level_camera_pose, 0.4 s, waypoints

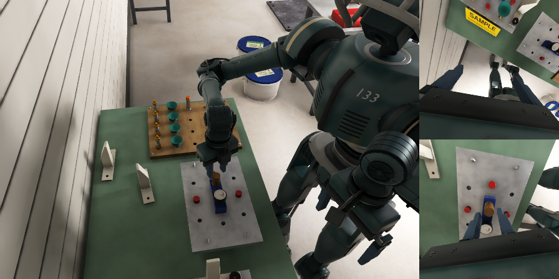R 31 740 594, 0 100 0, 85 0 52, 35. L 260 549 299, 0 100 0, -41 0 91, 110. Base. Camera 902, 1 72 70, 100 -2 0
R508685398500600500585500552035 L565637325500600500459500591110 B500500500

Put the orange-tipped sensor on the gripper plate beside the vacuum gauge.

R505670411500600500575500566028
